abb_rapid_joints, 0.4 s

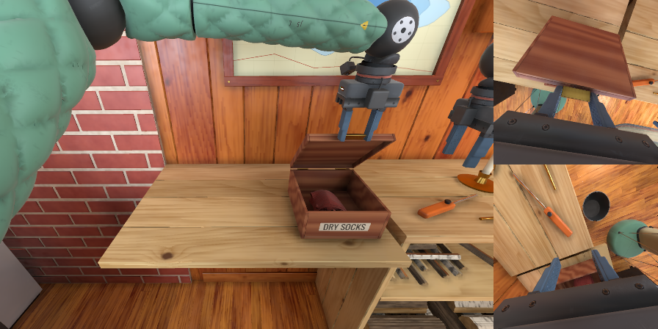R joints 145 81 -123 117 -74 106 -44, 570 -531 213, 0 0 -100, -98 19 0, 59. L joints 124 2 -96 93 -61 84 -94, 600 -282 257, 8 -1 -100, -4 -100 0, 50. Torso joints 550. Head -2 29. Camera 151 -10 435, 87 -3 -49, -4 -100 0
T_ROB_R: MoveAbsJ [145.5,81.3,-123.3,116.7,-73.6,105.7,-43.7], vmax, fine, tool0;
T_ROB_R: g_MoveTo 58.9;
T_ROB_L: MoveAbsJ [123.7,1.8,-95.8,92.8,-61.3,83.8,-94.1], vmax, fine, tool0;
T_ROB_L: g_MoveTo 50.0;
Set_torso [549.6];
Set_head [-2.3,28.7];

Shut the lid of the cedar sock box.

T_ROB_R: MoveAbsJ [145.5,81.2,-123.3,116.6,-73.5,105.7,-43.7], vmax, fine, tool0;
T_ROB_L: MoveAbsJ [123.0,1.5,-97.8,102.3,-64.7,77.3,-85.8], vmax, fine, tool0;
T_ROB_L: g_MoveTo 43.8;
Set_torso [548.4];
